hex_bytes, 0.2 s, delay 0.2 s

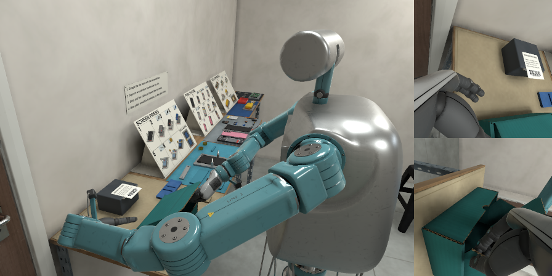R -51 609 861, -79 56 27, -31 2 -95, 0, tips 15 36 123, 21 48 124, 5 50 122. L -242 584 678, 62 38 69, 71 -65 -28, 90, tips 15 6 124, 22 -100 125, 4 -99 125. Base. Camera 702, 1 39 92, 100 -3 0

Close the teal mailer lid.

800800800800800800FFF80080080080080080080080080083080C9C07F88278370EA800800800800800800800800800800800800
